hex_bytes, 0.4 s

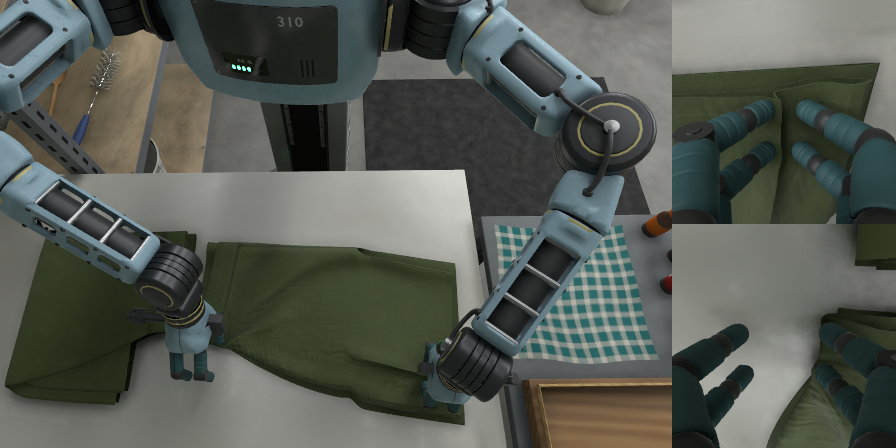R -228 754 93, -3 94 -34, 6 34 94, 50, tips 18 -33 131, 19 33 131, -19 33 131, -19 -33 131. L 168 771 59, 0 100 0, -13 0 -99, 14, tips 19 17 130, 19 -14 130, -19 -14 130, -19 14 130. Base. Camera 790, 0 91 41, 100 0 0

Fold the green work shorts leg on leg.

7FA7BA78C8008008008CE8008008008008008008008008008008008008068017D2800800800D8D80080C80C8007F28078007F07FF800800800800800800
